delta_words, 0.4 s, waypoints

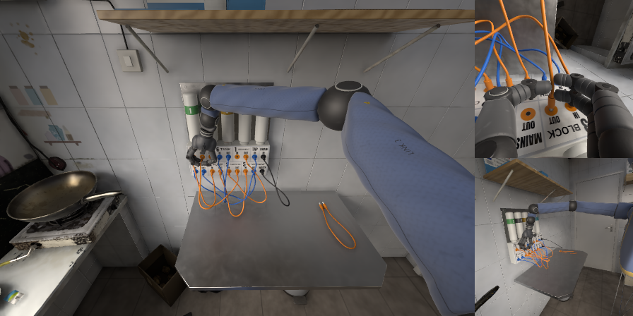R -188 479 737, -28 95 14, -96 -28 -3, 2, tips 0 -15 159, 15 8 161, -15 11 160. Base. Head 7 31. Camera 772, 0 52 86, 100 0 0

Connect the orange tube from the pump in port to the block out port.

R left 1 down 1 away 5 close 2t500503499i500498499m500499499 B500500500 E500500
